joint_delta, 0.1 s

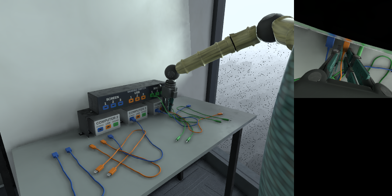R joints 108 39 49 86 -78 -54 32, 881 -286 38, 17 3 -99, 15 -99 0, 15. Torso joints 621. Camera 79 353 430, 81 -50 -30, -53 -85 -2

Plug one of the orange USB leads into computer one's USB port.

R509506497511493506507516
